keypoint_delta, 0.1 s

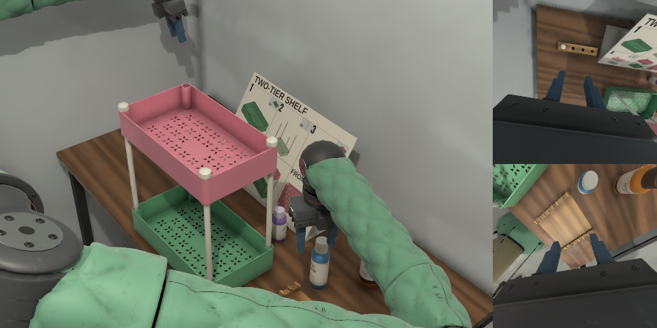R 147 931 970, 0 100 0, 97 0 25, 55. L -191 794 1670, 17 98 10, 54 -1 -84, 36. Base. Camera 1879, 0 60 80, 100 0 0

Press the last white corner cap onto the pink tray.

R500500500 L508547530500500506498498504 B500500500
